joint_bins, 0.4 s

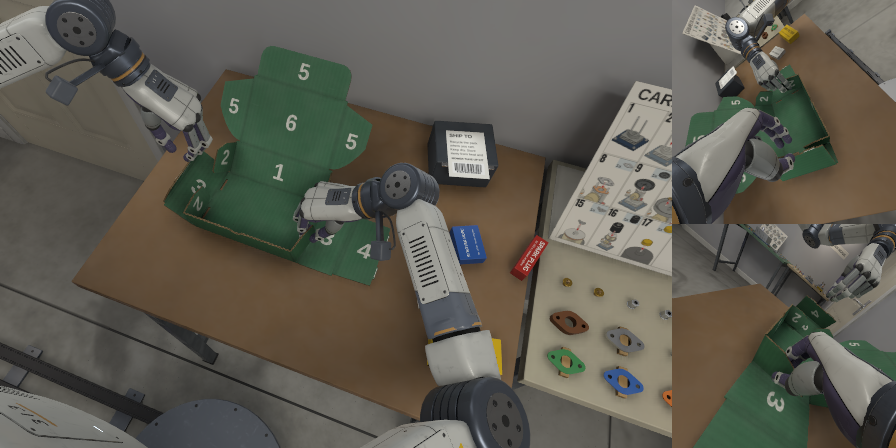R joints 49 40 -50 86 107 -77 -66, 517 -126 835, -8 25 -97, -12 96 26, 0, tips 21 42 124, 25 56 127, 5 50 122, -10 43 56, -22 42 50. L joints 80 39 -69 95 99 -81 -28, 528 113 962, -6 15 -99, -12 98 15, 16, tips 16 -34 123, 23 -65 124, 6 -65 124, -10 -41 64, -22 -39 59. Torso joints 633. Camera 189 -283 1513, 47 16 -87, 34 -94 1

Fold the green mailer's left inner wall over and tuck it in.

123 141 130 150 126 143 129 0 124 128 129 127 126 126 128 134 132 128 128 128 128 128 128 145 74 100 73 112 106 132 70 128 132 129 129 127 129 128 126 129 128 128 129 128 128 129 128
